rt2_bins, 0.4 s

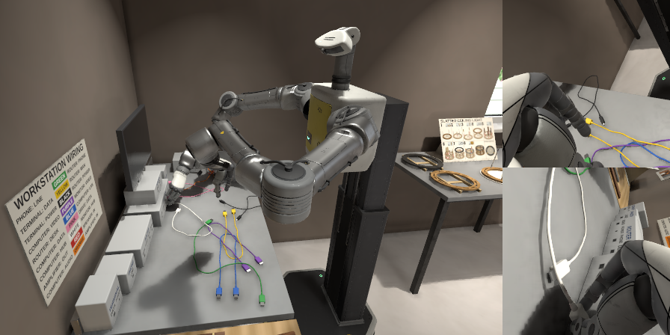R 730 -241 37, 54 4 -84, -1 100 4, 4, tips 16 37 133, 17 65 135, 7 49 67, -11 46 60. L 485 118 283, 8 -6 -100, 57 82 0, 19, tips 15 -26 134, 16 -76 135, 7 -47 80, -11 -43 71. Base. Camera 508 990 776, -13 -90 -42, -99 13 1

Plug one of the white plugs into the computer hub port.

0 129 128 128 128 128 128 255 128 128 128 128 128 128 128 128 128 128 128 128 128 128 128 128 128 128 210 128 128 128 128 128 128 128 128 128 128 128 128 128 128 128
